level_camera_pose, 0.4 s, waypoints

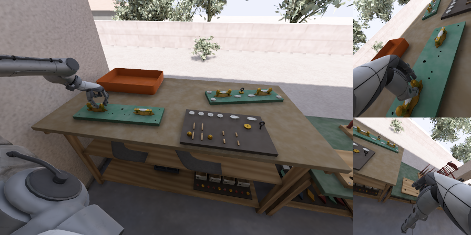R 613 227 83, 0 100 0, 49 0 87, 104, tips 9 -10 133, 25 112 135, 7 113 135, -11 113 131. L -410 421 638, 0 100 0, -67 0 -74, 23, tips 15 -31 134, 25 -70 135, 6 -70 135, -11 -43 66. Base. Head 29 39. Camera 482, 0 63 78, 100 0 0
R653557271500600500549500587104t500500500i500500500m500500500r500500500 L397605409500600500433500426023t500500500i500500500m500500500r500500500 B500500500 E500500

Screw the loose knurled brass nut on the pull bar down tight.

L397605409500600500448500415024t500500501m501500501r500500505 E499500
